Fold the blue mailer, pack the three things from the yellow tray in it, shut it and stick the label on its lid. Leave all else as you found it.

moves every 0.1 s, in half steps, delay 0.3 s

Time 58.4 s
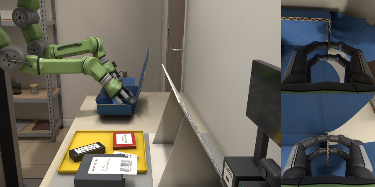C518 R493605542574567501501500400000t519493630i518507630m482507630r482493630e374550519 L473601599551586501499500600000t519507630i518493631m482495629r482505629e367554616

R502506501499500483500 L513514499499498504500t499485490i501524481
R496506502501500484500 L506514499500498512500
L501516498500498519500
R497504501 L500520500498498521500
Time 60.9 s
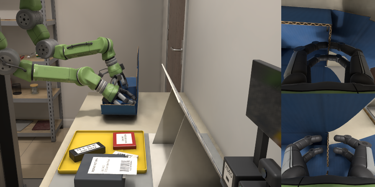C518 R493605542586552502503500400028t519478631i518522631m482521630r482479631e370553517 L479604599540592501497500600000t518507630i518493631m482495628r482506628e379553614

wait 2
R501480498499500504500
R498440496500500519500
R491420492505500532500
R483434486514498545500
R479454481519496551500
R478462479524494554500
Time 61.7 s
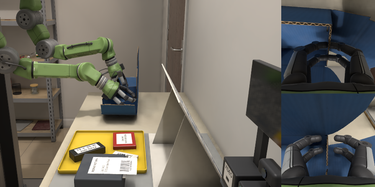C518 R493599541582557502502500400028t519478631i518522631m482522630r482478631e369551517 L479604599540592501497500600000t518507630i518493631m482495628r482506628e379553614

R479468470525494553500
R483472460526494551500
R486480441529492548500e575470484
R495488413534490536500
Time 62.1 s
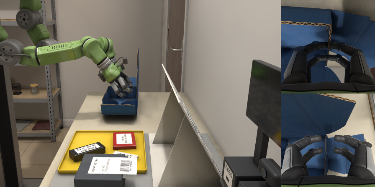C518 R486588537553583516502517401028t519478631i518522631m482522630r482478631e379541518 L479604599540592501497500600000t518507630i518493631m482495628r482506628e379553614

R501500396537490527500
R505508393538490525500
R507522409542488523500
R508540433548488517500
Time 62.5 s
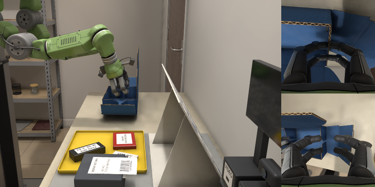C518 R483584523526589538501540408028t519478631i518522631m482522630r482478631e394535512 L479604599540592501497500600000t518507630i518493631m482495628r482506628e379553614

R505540460540492512500
R504518483
R501502498502500501500 L496520502
hold
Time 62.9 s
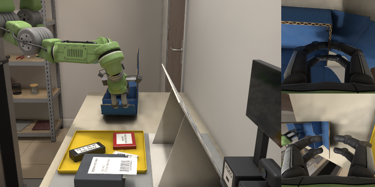C518 R483590506508573568500568427028t519478631i518522631m482522630r482478631e412530496 L479604599540592501497500600000t518507630i518493631m482495628r482506628e379553614

hold
hold
hold
R503502502
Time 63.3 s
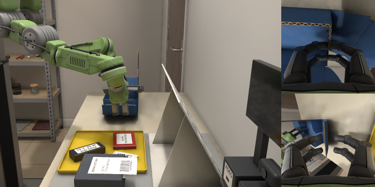C518 R483591505507570571500571430028t519478631i518522631m482522630r482478631e413529495 L479604599540592501497500600000t518507630i518493631m482495628r482506628e379553614

hold
hold
hold
hold
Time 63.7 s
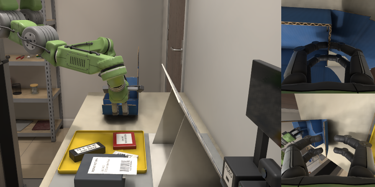C518 R484591505507570571500571429028t519478631i518522631m482522630r482478631e413529495 L479604599540592501497500600000t518507630i518493631m482495628r482506628e379553614

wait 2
R504538508506500499500t500507500i500495500m500495500r500505500
R506574516511500498500
R505576529511502498500i500495500r500505500
R503554543508504496500t500499499i500499499m500499499r500501499
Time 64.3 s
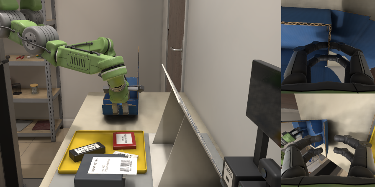C518 R484592505508570571500571430028t519478631i518522631m482522630r482478631e413529496 L479604599540592501497500600000t518507630i518493631m482495628r482506628e379553614

R500514558509506494500t500498500m500500501r500499500
R498480565509506494500t500495500i500503500m500503500r500496500e460524536
R498470565506508494500r500495501e453526539
R500474562504508493500i500503500m500503500e455520535
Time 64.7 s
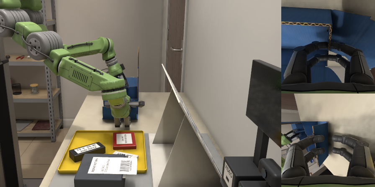C518 R485605512510564577501577436018t519483630i518517630m482517630r482483630e416534495 L479604599540592501497500600000t518507630i518493631m482495628r482506628e379553614

R499482559504510493500t500496500i500505500m500505500r500494501 Le501504498
R499486559505512492500t500498500i500503500m500503500r500497501
R499494557505512492500t500495500i500505500m500505500r500493501
R501500553505510492500r500494501
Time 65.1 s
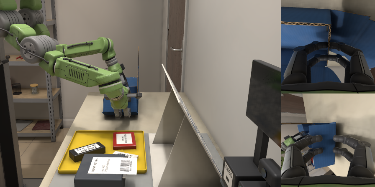C518 R485599525517560578501580439025t519479631i518520630m482520630r482478630e407538503 L479604599540592501497500600000t518507630i518493631m482495628r482506628e379553614

R499508545504508493500i500503500m500504501
R499514538502508494500m500508504
R501506532500512493500m500503501
R500498526499514490500r500502500
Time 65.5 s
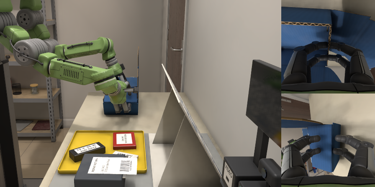C518 R485598537527555579501582442035t519474630i518525630m482523629r482470631e397543510 L479604599540592501497500600000t518507630i518493631m482495628r482506628e379553614

R499496516500510493500r500504500
R500500507498504496500t500501500i500499500r500499500
R504506505483504496500t500504499i500495499m500495499r500504499
R507510507467508492500i500494498m500494498r500505499
